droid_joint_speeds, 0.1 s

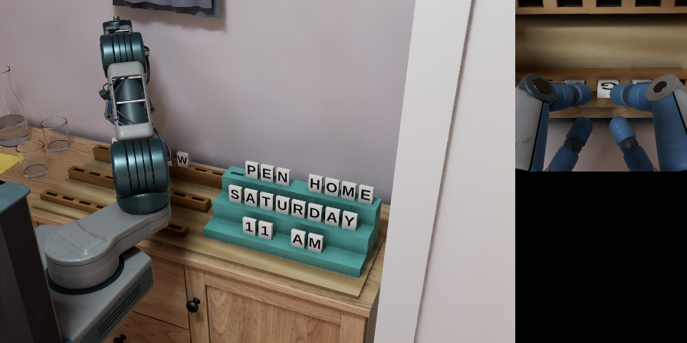R joints 16 -55 41 65 1 73 -8, 599 257 159, 1 0 -100, 70 71 0, 33, tips 0 -26 157, 26 0 157, 0 26 158, -26 0 157. Torso joints 582. Base. Camera -654 -722 917, 78 36 -51, 42 -91 -1

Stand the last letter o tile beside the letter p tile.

[-0.46, 0.38, 0.30, -0.44, 0.01, 0.14, 0.07, 0.79, 0.000, 0.000, 0.000, 0.000, 0.000, 0.000, 0.000, 0.000, 0.000, 0.000, 0.000, 0.000, 0.000, 0.000, 0.000, 0.00]
